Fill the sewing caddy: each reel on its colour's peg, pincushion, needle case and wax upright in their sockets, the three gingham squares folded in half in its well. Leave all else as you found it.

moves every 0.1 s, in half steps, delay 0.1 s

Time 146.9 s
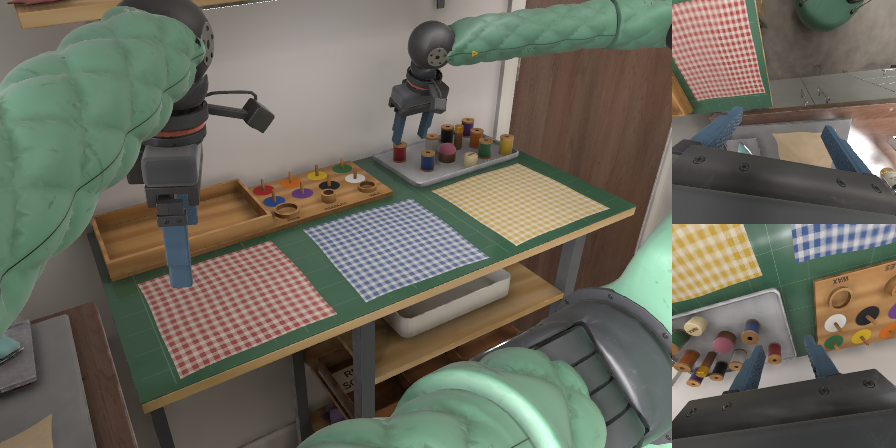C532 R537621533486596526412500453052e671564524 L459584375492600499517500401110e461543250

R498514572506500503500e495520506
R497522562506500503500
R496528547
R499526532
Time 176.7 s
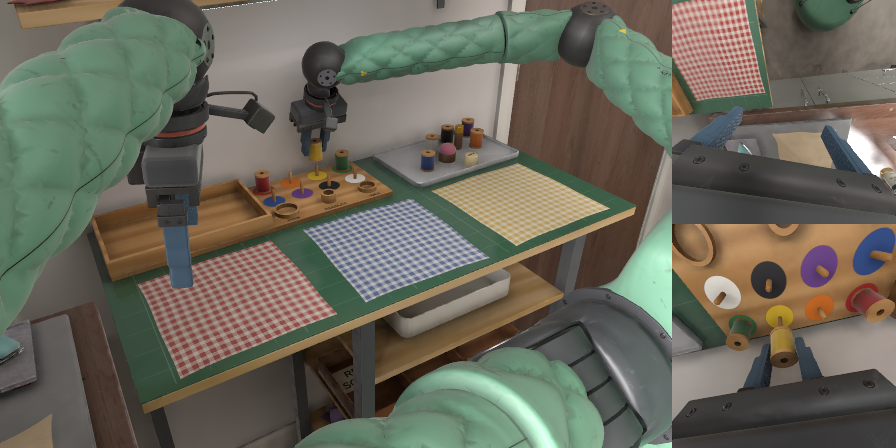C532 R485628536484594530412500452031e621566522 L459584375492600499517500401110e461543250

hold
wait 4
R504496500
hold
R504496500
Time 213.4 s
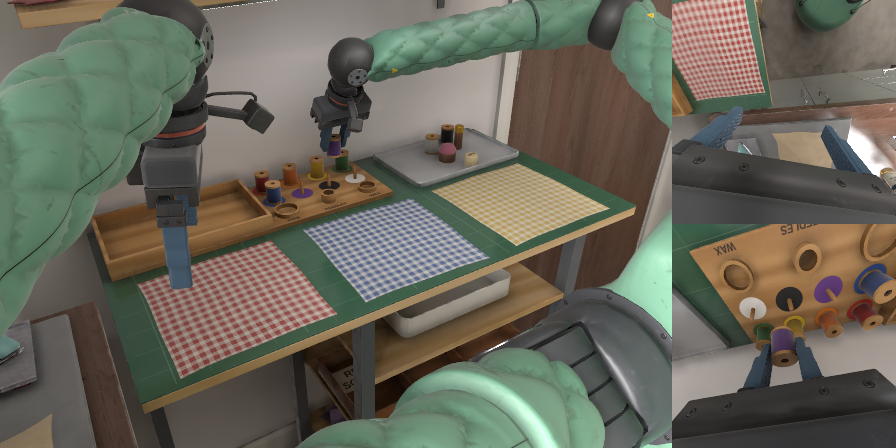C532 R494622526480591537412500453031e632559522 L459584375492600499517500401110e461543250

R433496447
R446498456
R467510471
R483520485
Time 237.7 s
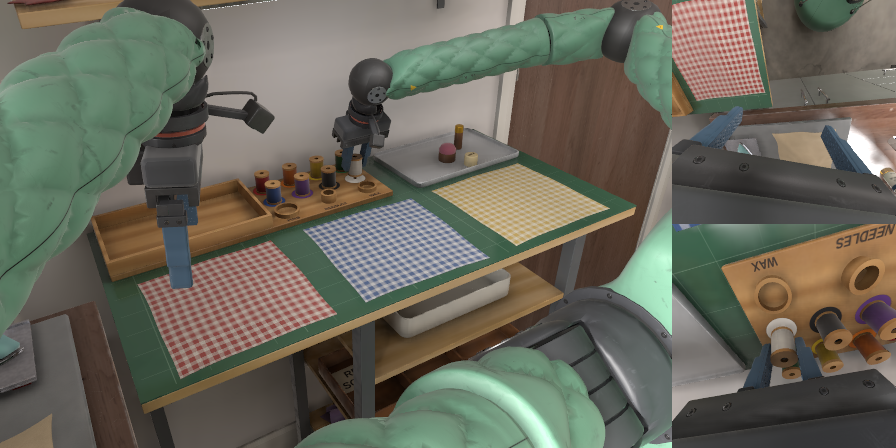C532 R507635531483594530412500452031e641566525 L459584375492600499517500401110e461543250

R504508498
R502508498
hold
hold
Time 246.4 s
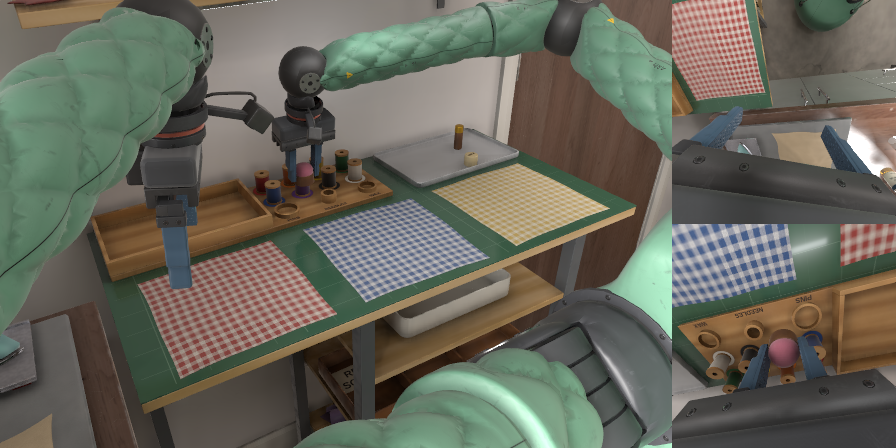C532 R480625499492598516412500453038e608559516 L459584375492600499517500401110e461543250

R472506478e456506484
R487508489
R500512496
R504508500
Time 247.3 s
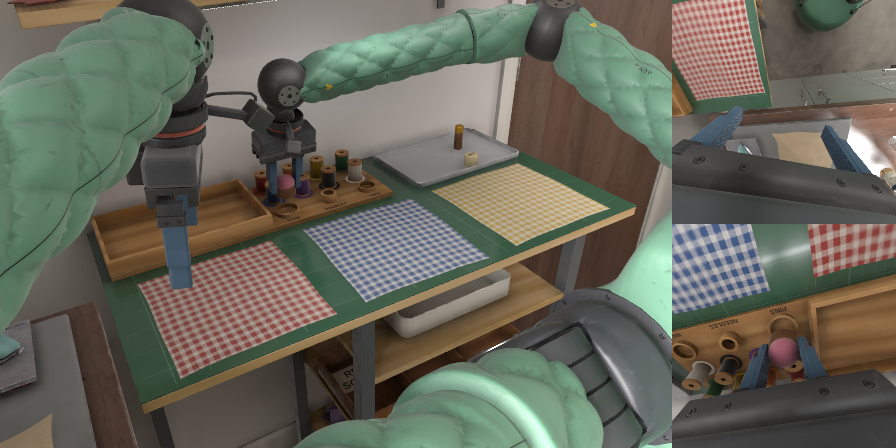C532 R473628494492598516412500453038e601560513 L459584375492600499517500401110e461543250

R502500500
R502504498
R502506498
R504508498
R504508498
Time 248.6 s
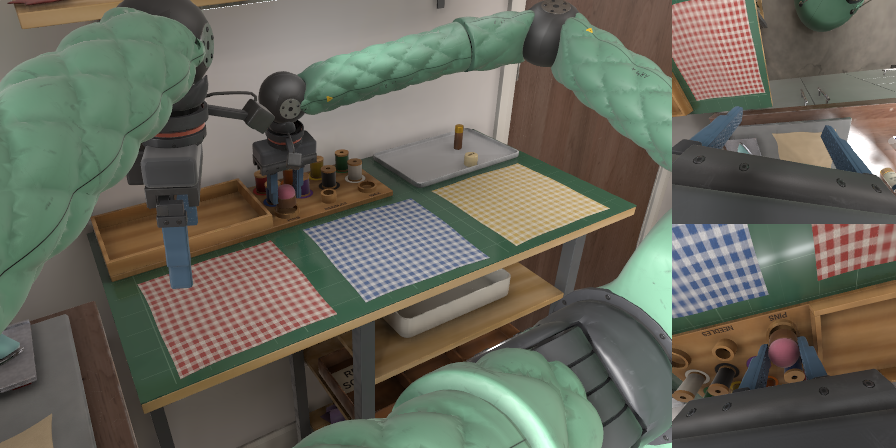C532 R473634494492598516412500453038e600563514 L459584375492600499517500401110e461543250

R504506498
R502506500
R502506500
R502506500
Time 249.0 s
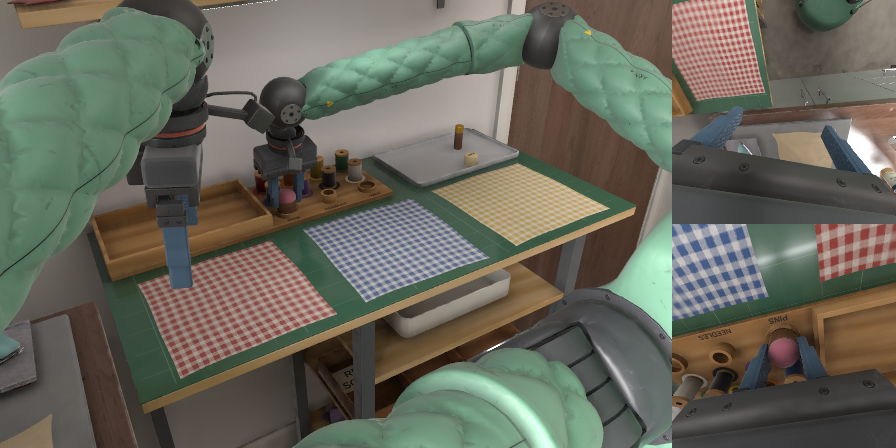C532 R473637494492598516412500453038e600564514 L459584375492600499517500401110e461543250

R504506498
R504506498
hold
R502498500
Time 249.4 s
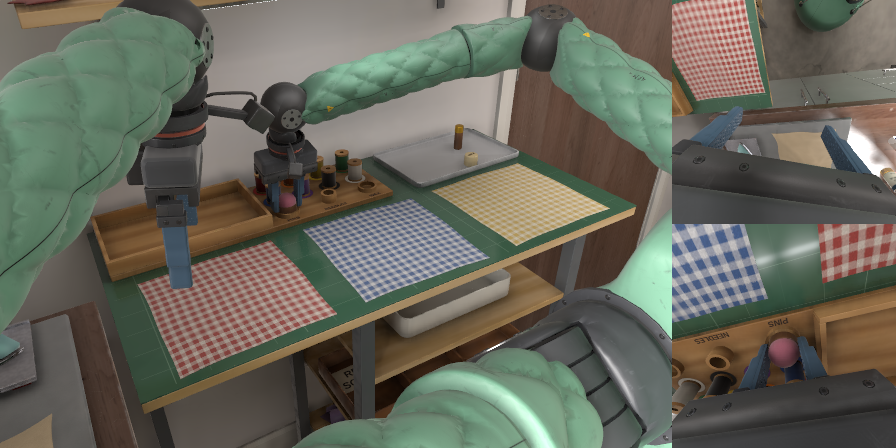C532 R473639494492598516412500453038e599566515 L459584375492600499517500401110e461543250

R502496500
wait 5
R504498500500500500512
hold
R502496500
hold
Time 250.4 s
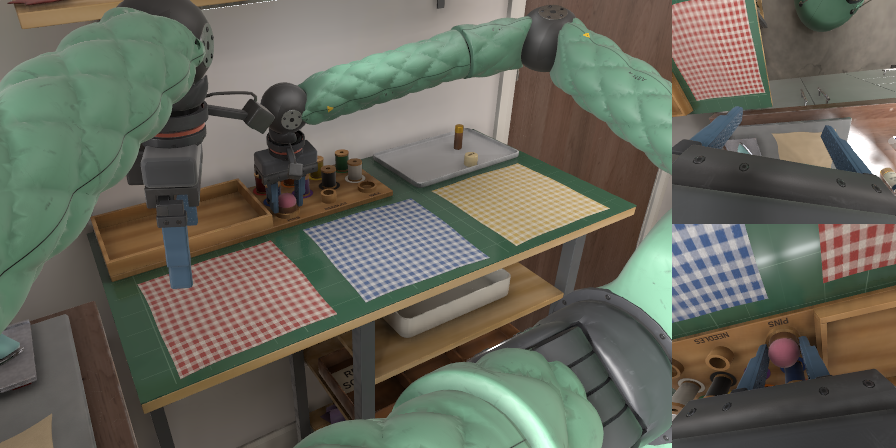C532 R473639494492598515412500453050e599566515 L459584375492600499517500401110e461543250

hold
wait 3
R504486498
R504472498
R502452500
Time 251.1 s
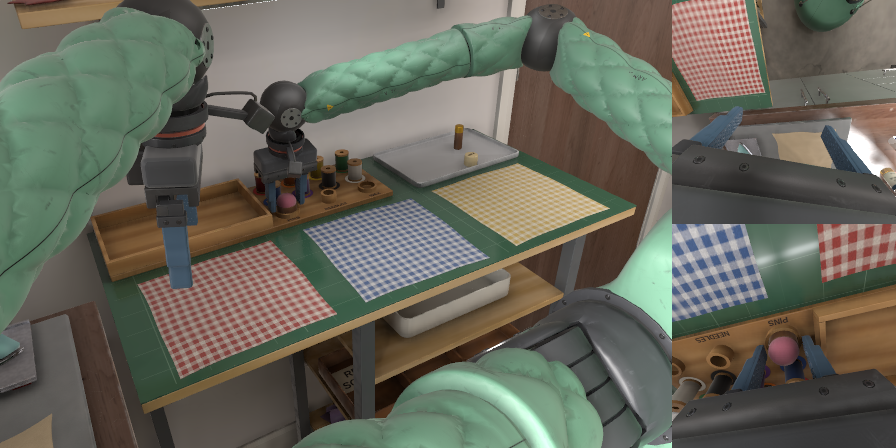C532 R473637494492598515412500453050e599565514 L459584375492600499517500401110e461543250

R504442502
R519440510
R534446523
R554464542
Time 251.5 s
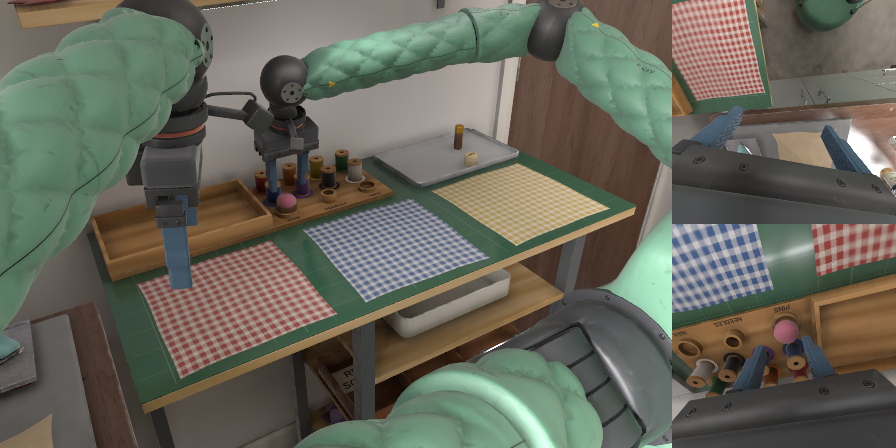C532 R475626496492598516412500453050e602561514 L459584375492600499517500401110e461543250

R571486554502500502497e562498523
R577498560e570502524
R577496558e570508524
R577496558502500500500e570510522
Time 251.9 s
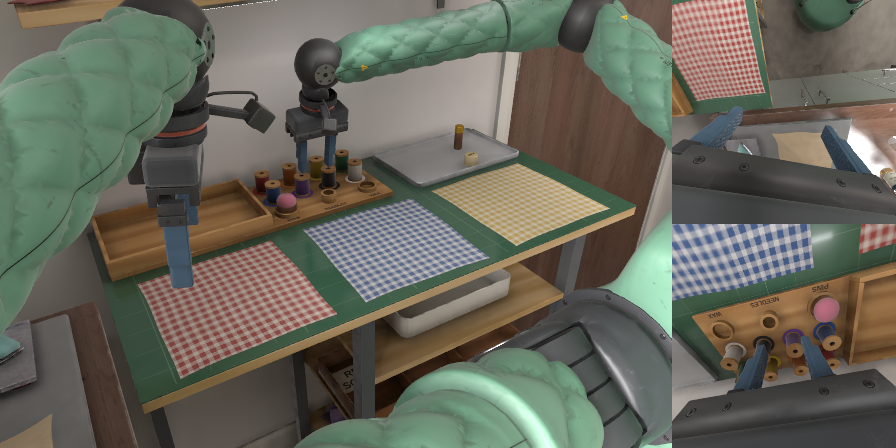C532 R490623507491598517412500452047e617558518 L459584375492600499517500401110e461543250

R577496560e570512520
R577496560502500500500e572510516
R579498560502500502500e573510514
R577496560502500502497
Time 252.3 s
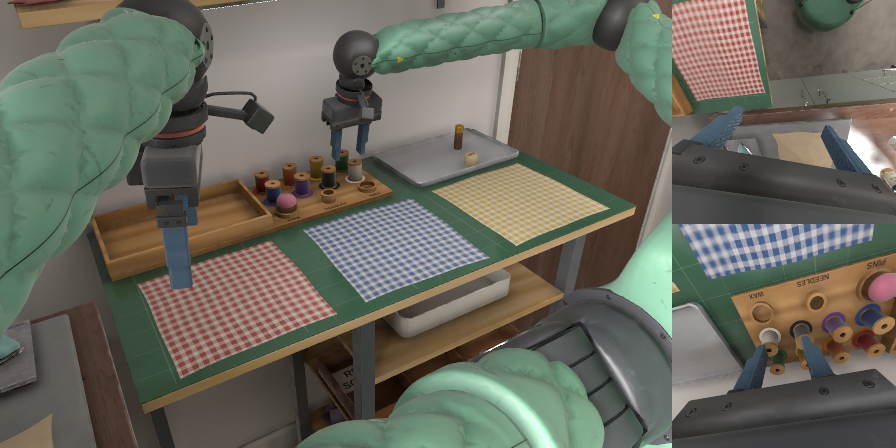C532 R506623520490598518412500452047e635560523 L459584375492600499517500401110e461543250

R579496560
R579498560502500500500
R579498562e567512505
R577496560502500500500e566512503
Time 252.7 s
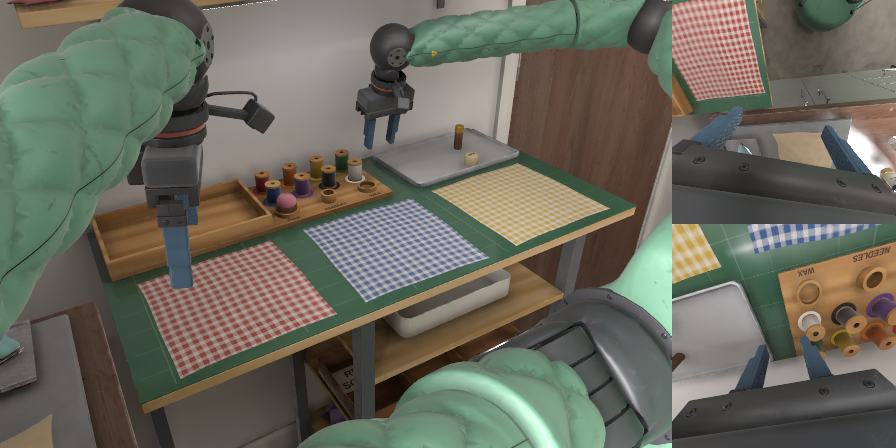C532 R523623533489598519412500452044e653562525 L459584375492600499517500401110e461544250

R577496558e566514501
R579500560502500500500e566516499
R579498562502500502497e566516497
R579496562
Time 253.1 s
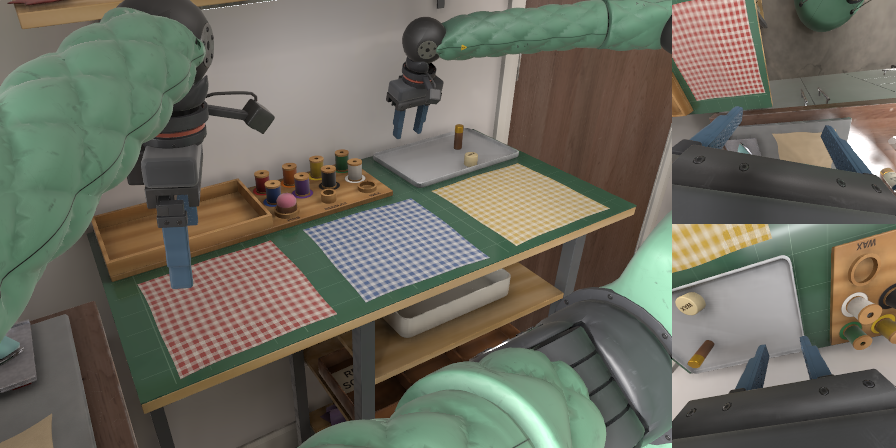C532 R540623546489597520412500452044e670564524 L459584375492600499517500401110e461544250

R579496560502500500500
R579498560502500500500
R579498560502500502500
R575498558e551514490
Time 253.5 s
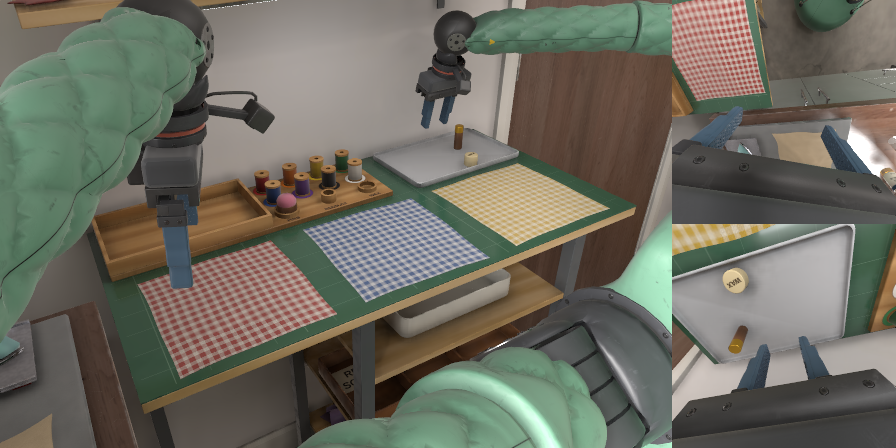C532 R557623559488597521412500452041e685568522 L459584375492600499517500401110e461544250

R567500553502500500500
R551512538
R536526525502500500500
R519536514
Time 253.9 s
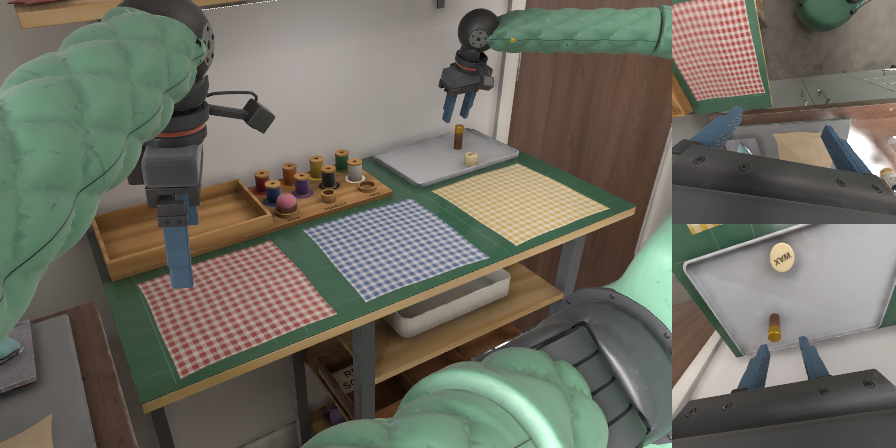C532 R569625569488597522412500452041e696572520 L459584375492600499517500401110e461544250

R508542505
R504538500
R502530498
R502520498
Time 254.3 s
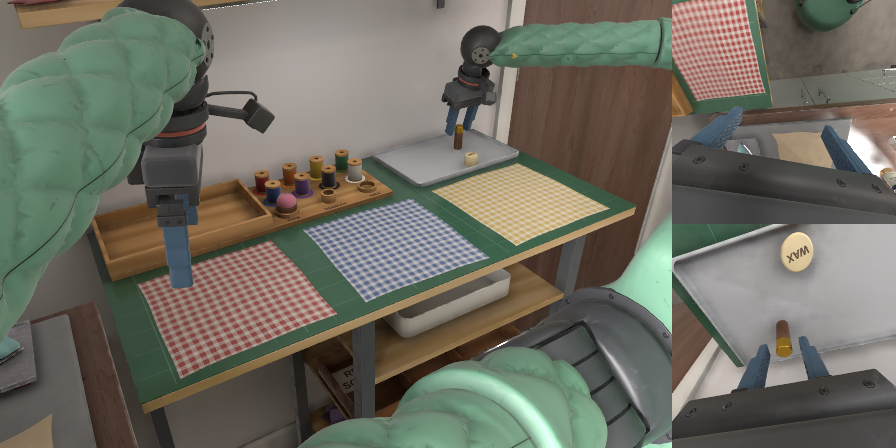C532 R571634571488597523412500452041e698576520 L459584375492600499517500401110e461544250

R502512500
R502504500
hold
R502498498500500500496
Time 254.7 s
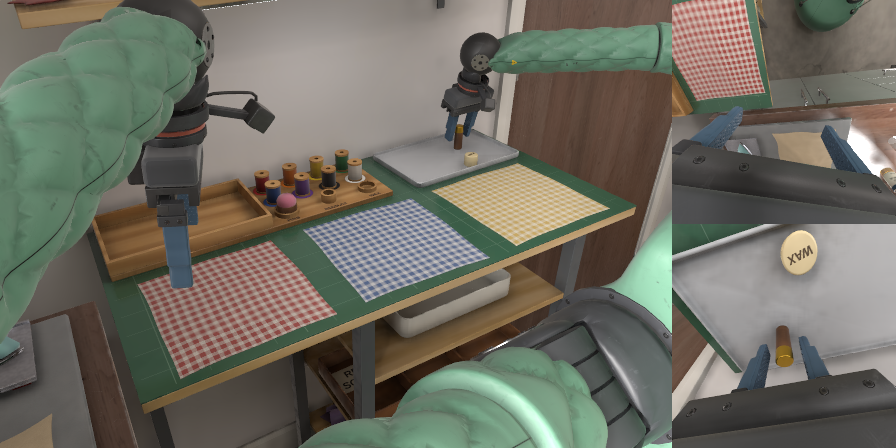C532 R571637571488597523412500452041e698577520 L459584375492600499517500401110e461544250

hold
hold
hold
R502496500500500502496
Re492498503
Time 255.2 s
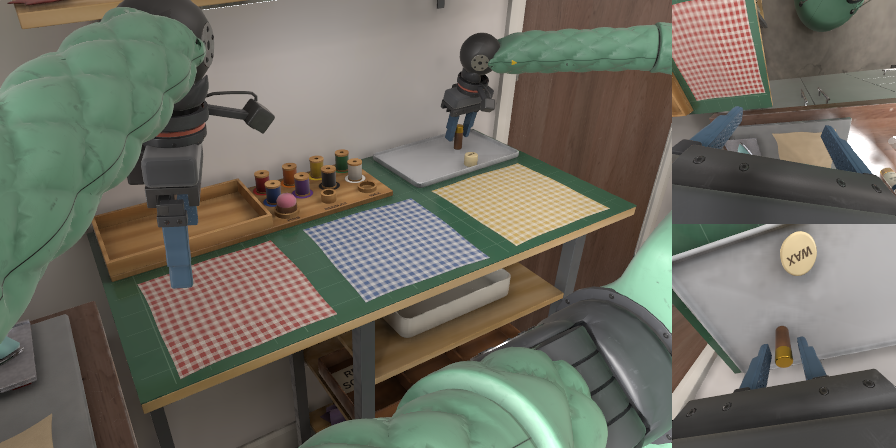C532 R571637570488597523412500452037e698577520 L459584375492600499517500401110e461544250

R504498500500500500496
hold
R502498498500500500496
hold
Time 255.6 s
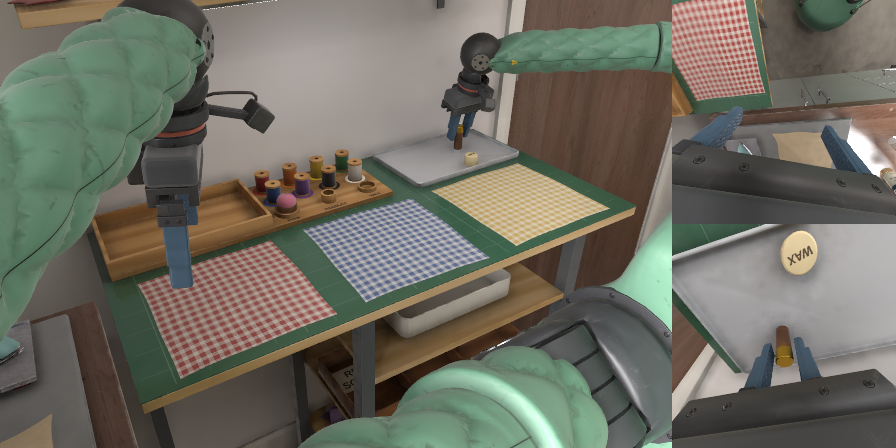C532 R571637570488597523412500452029e698577520 L459584375492600499517500401110e461544250

R502496500500500500496
hold
R502498500500500500496
R502498498
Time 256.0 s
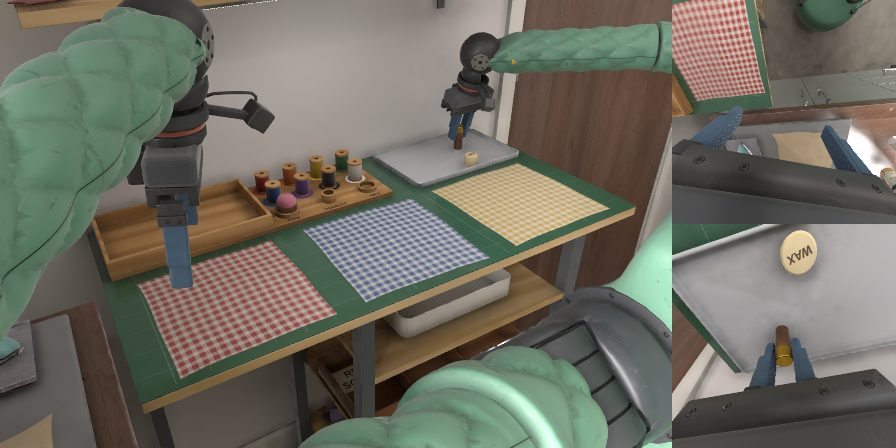C532 R571636571488597523412500452021e698577520 L459584375492600499517500401110e461544250

R502498498500500500496
hold
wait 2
R504488500
R504476500
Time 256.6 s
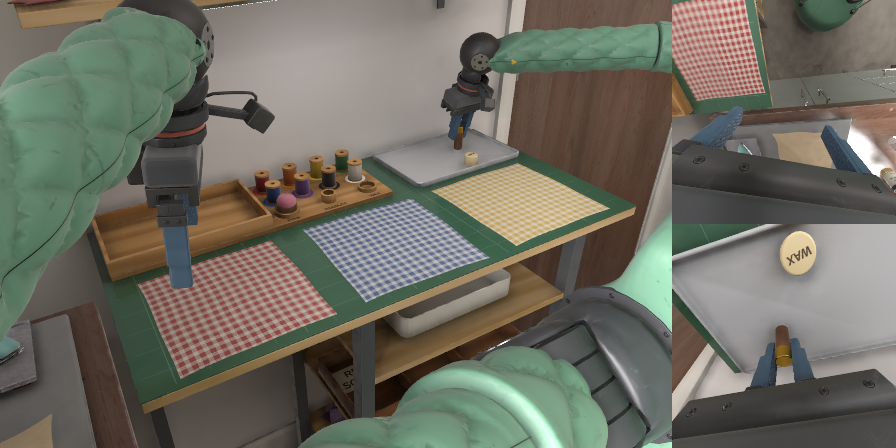C532 R571636570488597523412500452019e698577520 L459584375492600499517500401110e461544250

R502460500
R500448496
R491444487e484476499
R480452476
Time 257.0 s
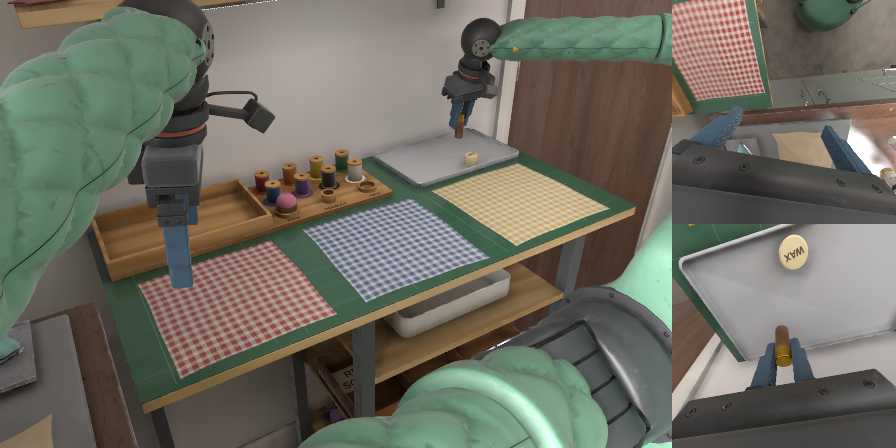C532 R571628570488597523412500452019e698574520 L459584375492600499517500401110e461544250

R460468457
R443486440
R434496433e441484513
R432498429e435484513
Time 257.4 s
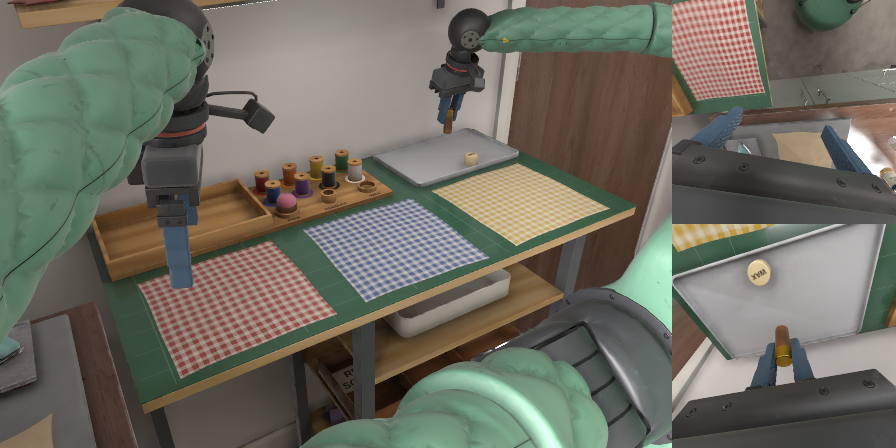C532 R560622560488597523412500452019e692570521 L459584375492600499517500401110e461544250

R434496429e437484511
R434496429e433488512
R432498429e429486510
R434498433e428488508
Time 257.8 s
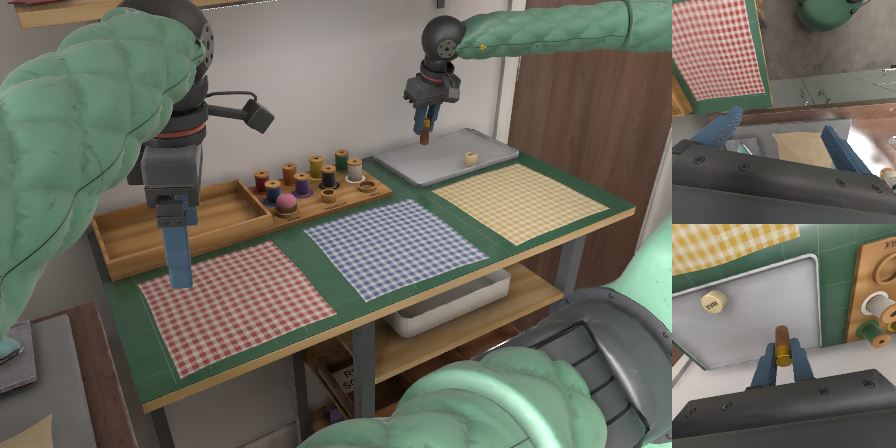C532 R545622545488597523412501452019e679566523 L459584375492600499517500401110e461544250

R434498431e424488506
R434496431e424490504
R430496433e418486501
R426498436
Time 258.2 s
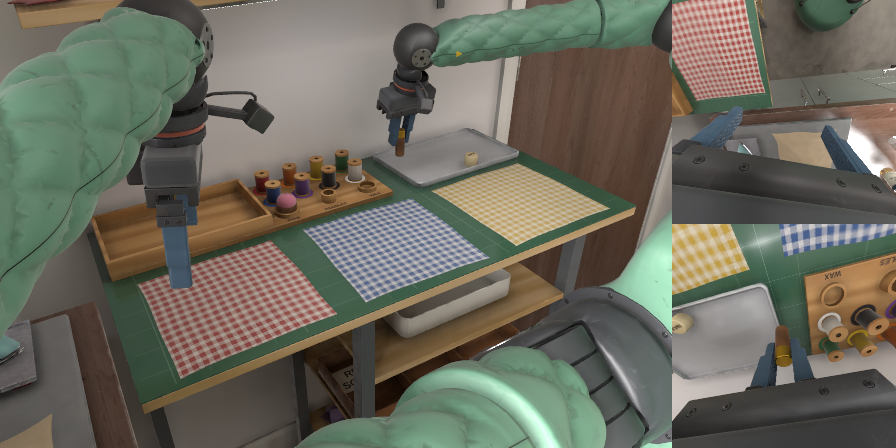C532 R529622531488597523412500452019e664562524 L459584375492600499517500401110e461543250

R423496442
R421496448
R419496448
R423498448500502502500e407494488
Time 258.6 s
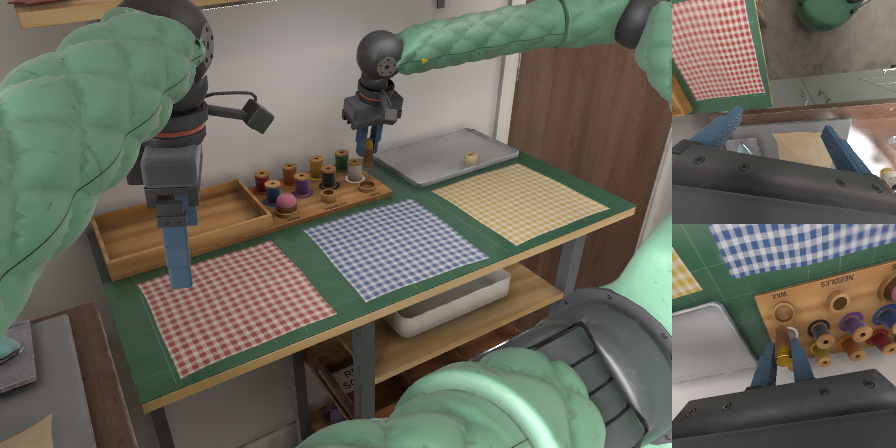C532 R512622519488597523412501452019e645559524 L459584375492600499517500401110e461543250

R432498453e414494485
R441496461e425498486
R453498468
R466502477
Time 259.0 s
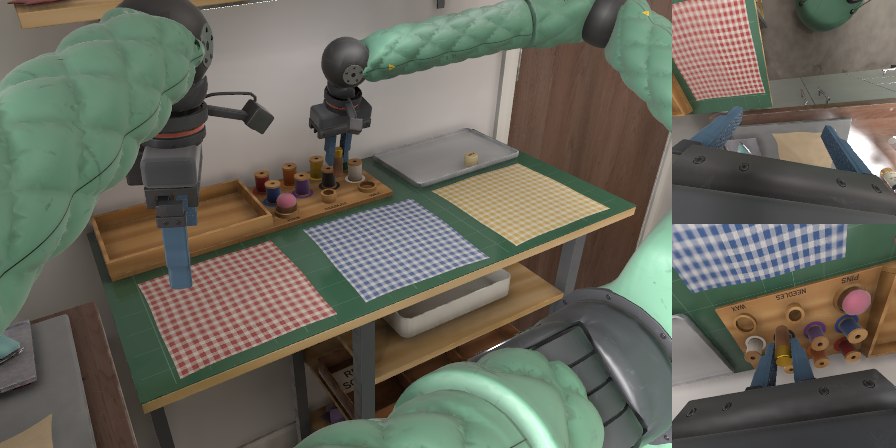C532 R496622510488597523412500453019e629557521 L459584375492600499517500401110e461543250

R483508487
R496510494
hold
hold
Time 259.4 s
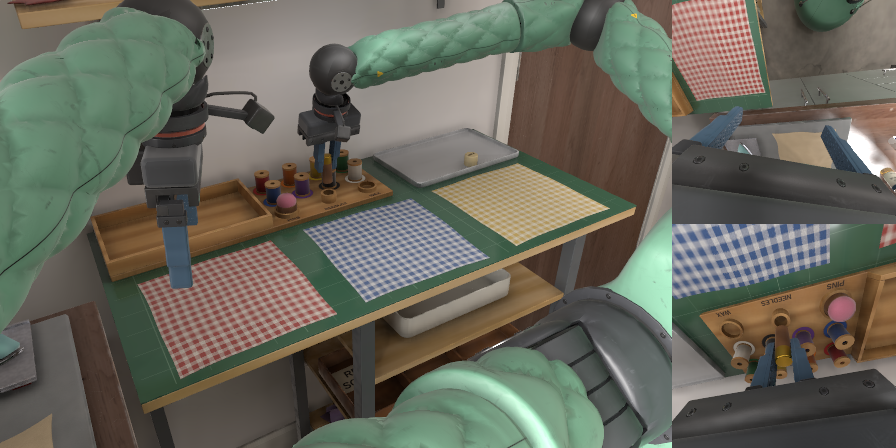C532 R493625507488597523412500453019e623558520 L459584375492600499517500401110e461543250

hold
hold
hold
R504500500
R504504498
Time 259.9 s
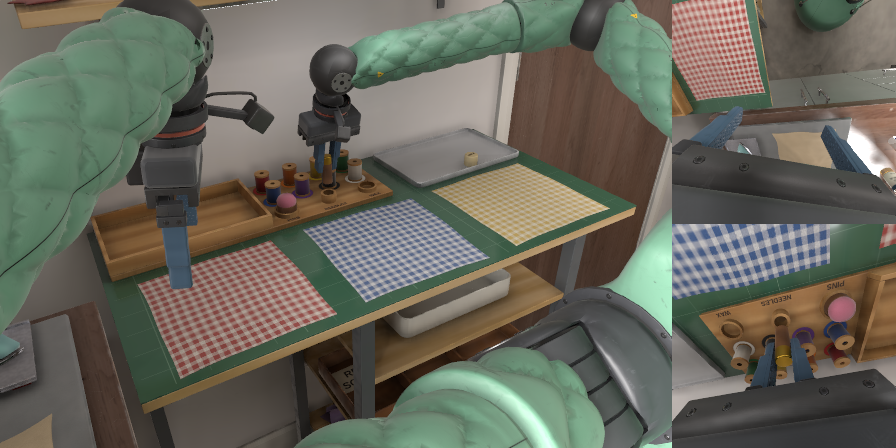C532 R492625507488597523412500453019e623558520 L459584375492600499517500401110e461543250

R504508498
R502508498
R502508498
R502506500
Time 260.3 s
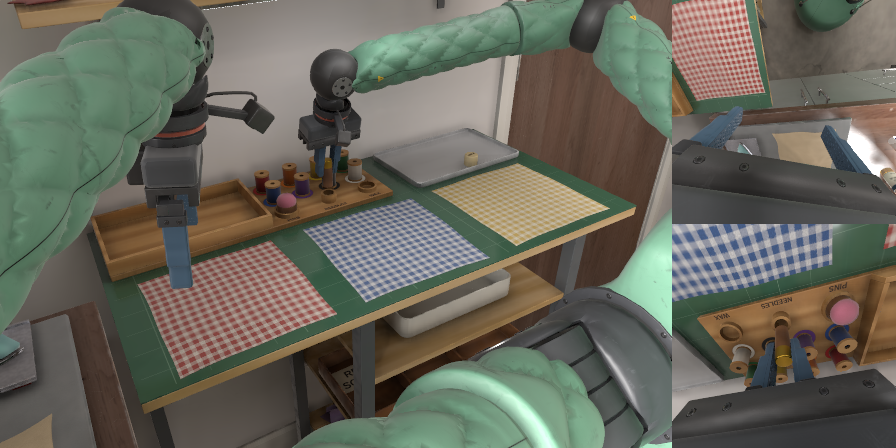C532 R493627507488597523412500453019e623559520 L459584375492600499517500401110e461543250

R504506500
R504508500
R504508500
R502508500
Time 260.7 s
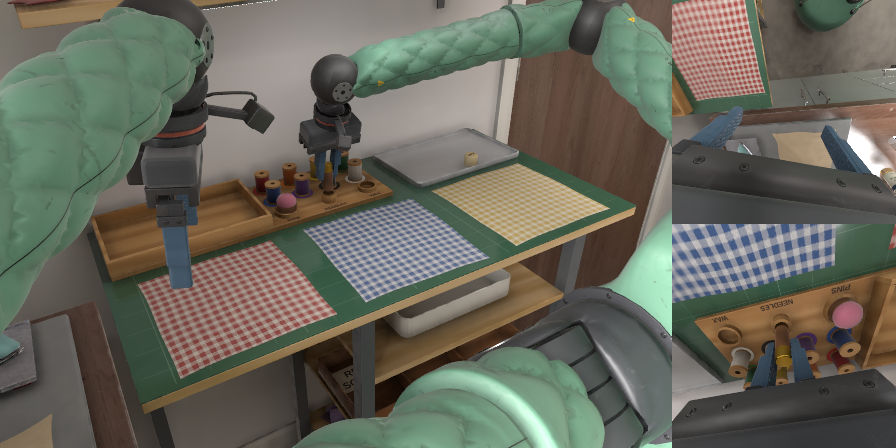C532 R493629507488597523412500453019e623560521 L459584375492600499517500401110e461543250

R502506498
R502506498
R502506500
R504506500
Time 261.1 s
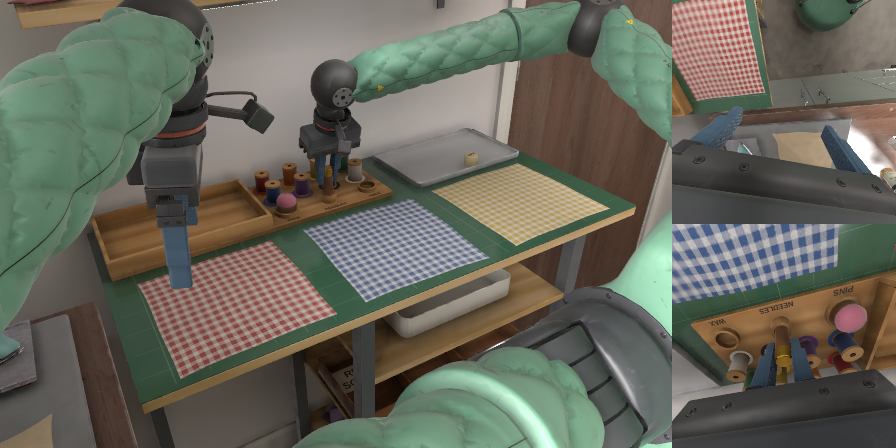C532 R493631507488597523412500453019e622561521 L459584375492600499517500401110e461543250

R504506500
R504506500
R502506500
R502506500
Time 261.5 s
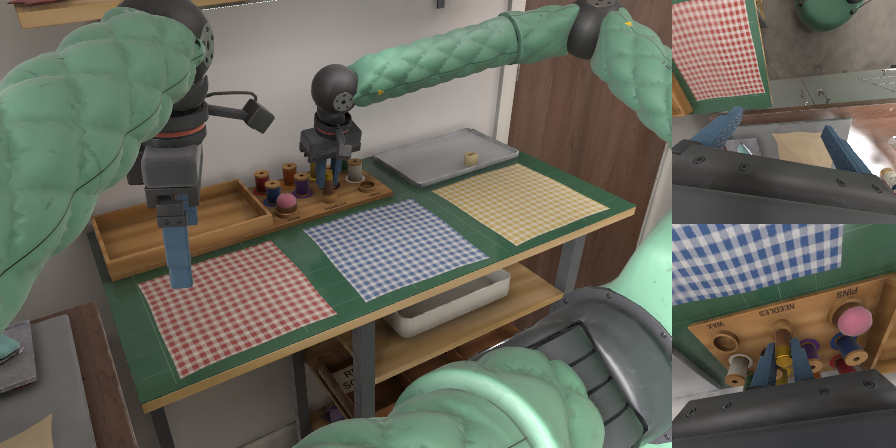C532 R493633507488597523412500453019e622563521 L459584375492600499517500401110e461543250

R502506500
hold
hold
R504498498500500500521
hold
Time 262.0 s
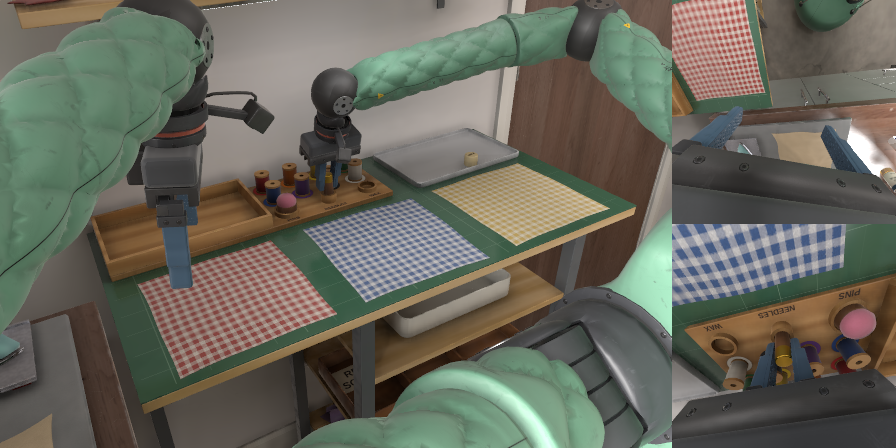C532 R493635507488597523412500453019e622563522 L459584375492600499517500401110e461543250

hold
R502498500
hold
hold
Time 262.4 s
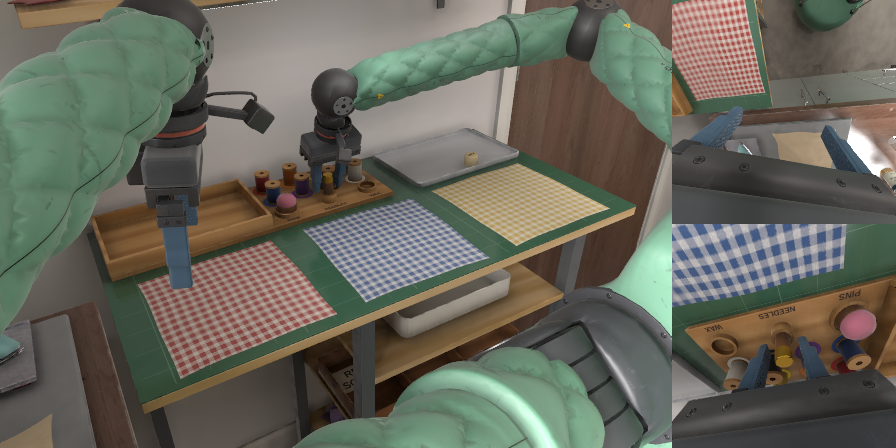C532 R493635507488597523412500453040e622564522 L459584375492600499517500401110e461543250

R502494500
R502484500
R504472500
R506454500e497480492
R508442501
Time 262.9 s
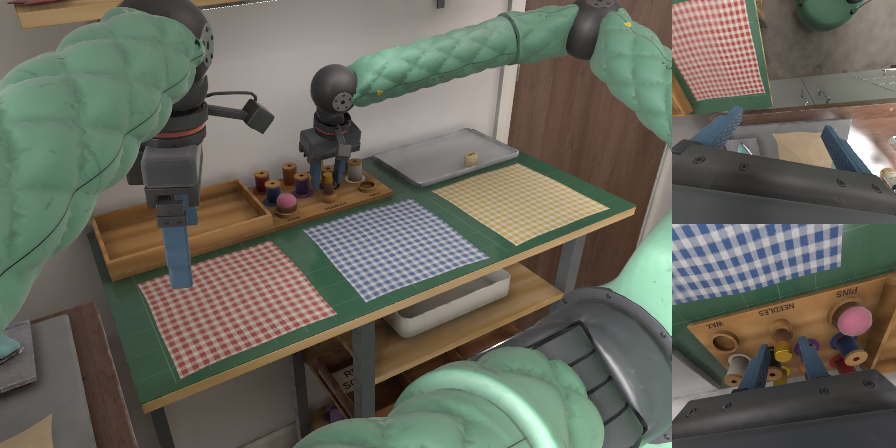C532 R493632507488597523412500453040e622562521 L459584375492600499517500401110e461543250

R525444510
R548456520
R573474534498500500500
R586492541496500498500e576508516
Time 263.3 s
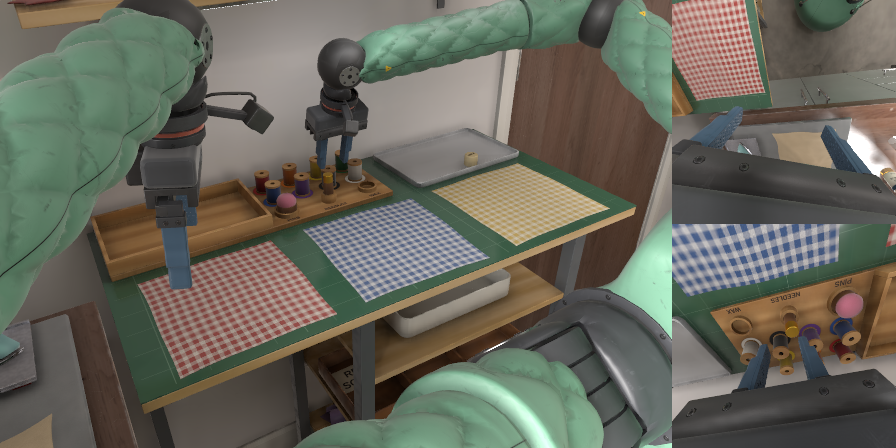C532 R498621509488597523412500453040e629557521 L459584375492600499517500401110e461543250

R590498545e577510514
R592496545498500498503e581512511
R592498543498500498500e583516509
R590498541498500498500e581516505
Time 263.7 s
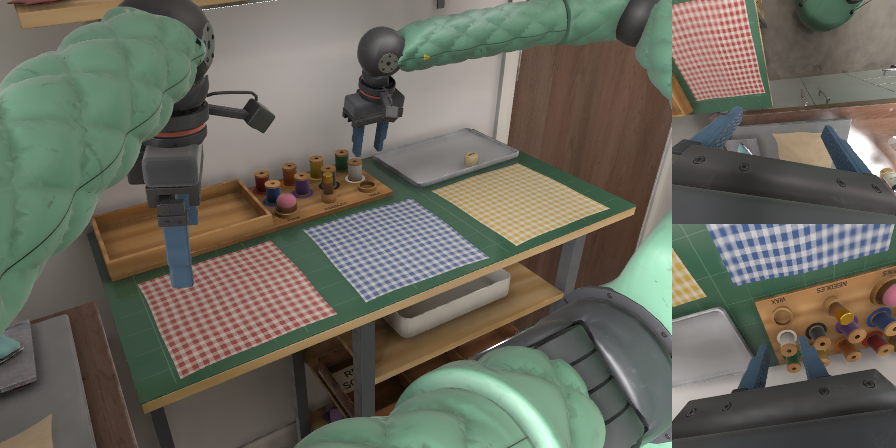C532 R517621519488597521412500453044e648558523 L459584375492600499517500401110e461543250

R592498545498500498500e583518503
R590496543498500498500e578516500
R592496543498500498500e580518497
R590498543498500498500e578522496
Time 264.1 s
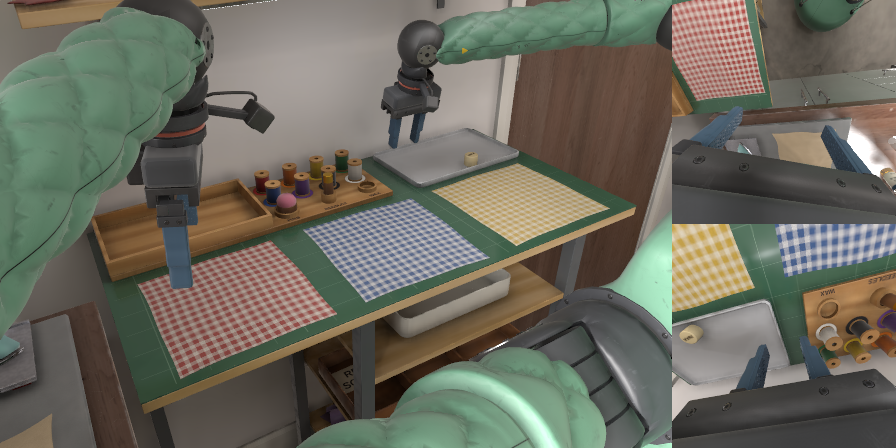C532 R536621528489598519412500452043e668561523 L459584375492600499517500401110e461544250

R592498545498500498500e578522492
R592498543498500498503e575518488
R592498545498500498500
R590500543498500498500
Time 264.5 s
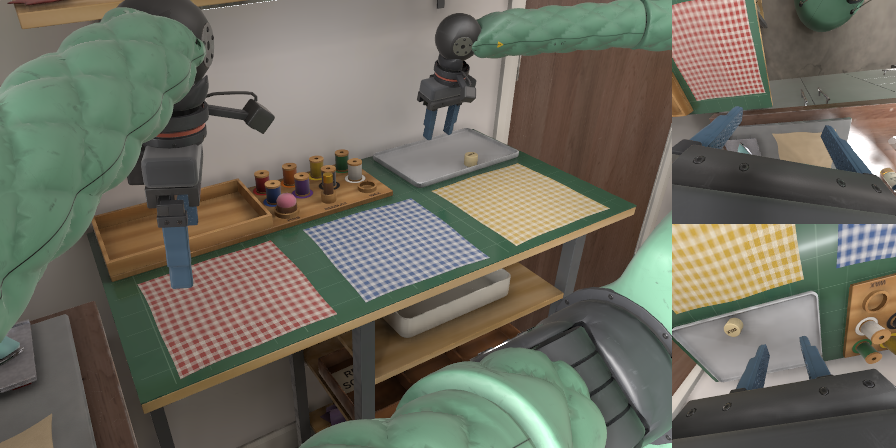C532 R556621537490598518412500452043e687565521 L459584375492600499517500401110e461544250

R579510538498500498500
R565520531498500498500
R538538519e526518496
R519552508
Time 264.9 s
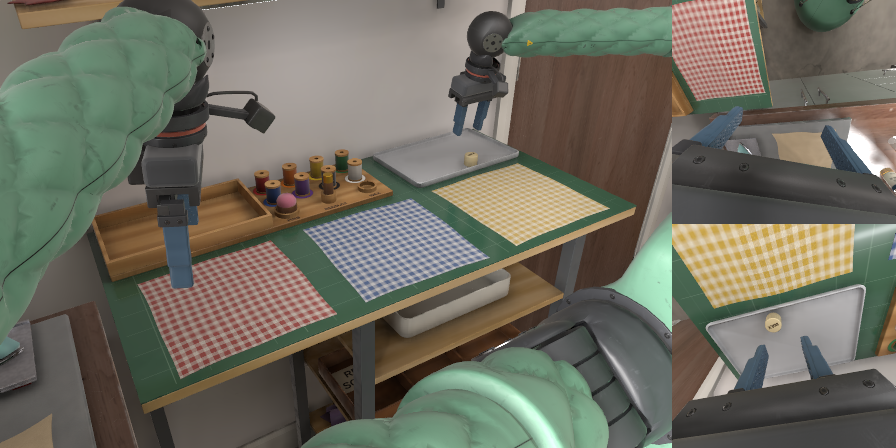C532 R572623545491598516412500452046e702571517 L459584375492600499517500401110e461544250

R506552502
R504550500
R502542498
R502532498
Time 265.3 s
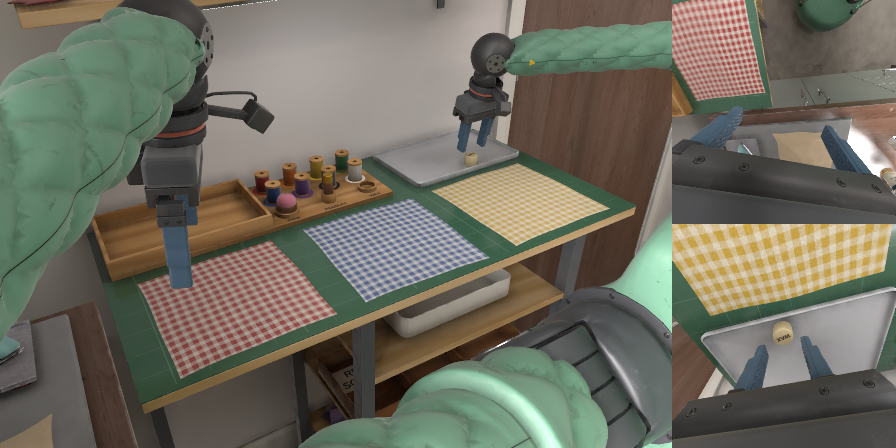C532 R575635546492598516412500452046e704575518 L459584375492600499517500401110e460544250

R502520500
R504514500
hold
hold
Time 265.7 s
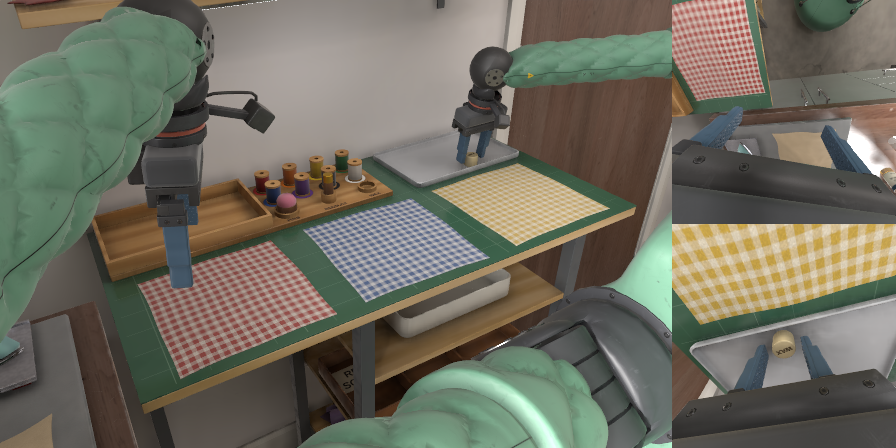C532 R575640546492598516412500452046e704578518 L459584375492600499517500401110e461544250

R502496500500500500496
hold
R502498498500500500496
hold
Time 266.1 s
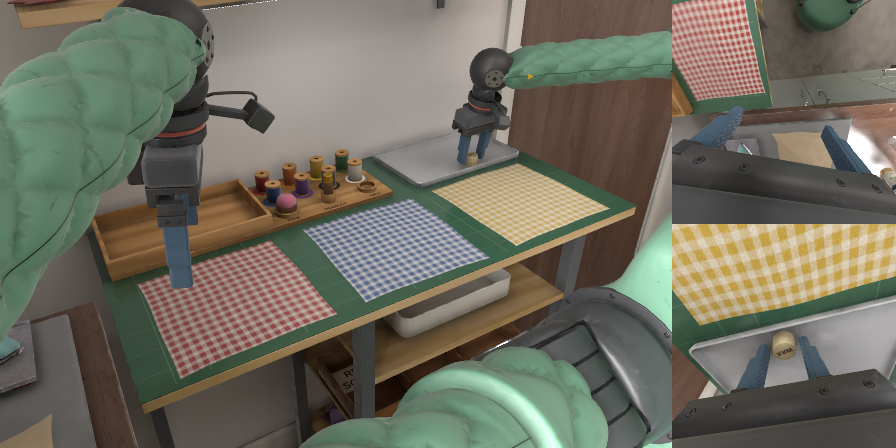C532 R575641546492598516412500452042e704578518 L459584375492600499517500401110e461544250

R502498500500500500496
hold
R502498500500500502496
hold
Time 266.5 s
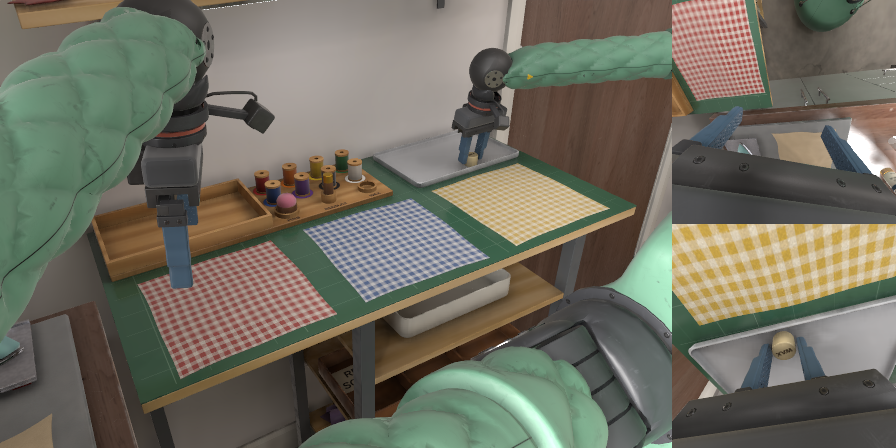C532 R575641546492598515412500452035e704578518 L459584375492600499517500401110e461544250

R502496498500500500496
R502496498
R502498500500500500496
hold
